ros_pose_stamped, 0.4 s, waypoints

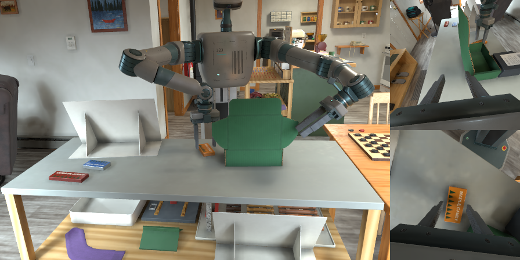R 448 -212 853, -1 0 -100, -8 100 0, 72. L 760 103 997, -18 -74 -64, -97 24 0, 64. Base. Camera 1819 -483 1401, -94 15 -32, 17 98 -4
right_pose: {position: {x: 0.4477, y: -0.2115, z: 0.8531}, orientation: {x: 0.038, y: -0.999, z: 0.001, w: 0.003}}
right_gripper: {position: 0.0724}
left_pose: {position: {x: 0.7597, y: 0.1026, z: 0.9970}, orientation: {x: 0.558, y: -0.714, z: 0.261, w: 0.334}}
left_gripper: {position: 0.0636}
base: {forward: 0.0000, left: 0.0000, turn_left: 0.000}

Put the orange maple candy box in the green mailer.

right_pose: {position: {x: 0.4473, y: -0.2113, z: 0.8342}, orientation: {x: 0.038, y: -0.999, z: 0.000, w: 0.001}}
left_pose: {position: {x: 0.7596, y: 0.1027, z: 0.9971}, orientation: {x: 0.557, y: -0.714, z: 0.261, w: 0.334}}
base: {forward: 0.0000, left: -0.0001, turn_left: 0.000}
